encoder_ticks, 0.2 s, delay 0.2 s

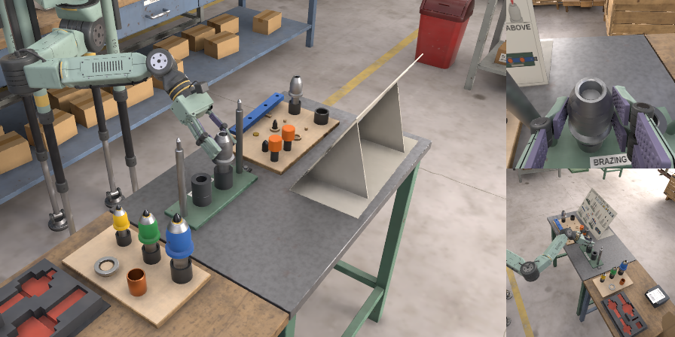R joints 51 95 -83 104 -124 57 52, 915 56 933, 80 17 -58, 21 -98 1, 48. Torso joints 582. Base. Camera 1809 -533 1633, -64 49 -59, 60 80 2
2623,3130,1106,3232,636,2700,2645,48,582,0,0,2048

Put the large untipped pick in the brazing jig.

2622,3130,1106,3230,638,2701,2644,60,582,0,0,2048
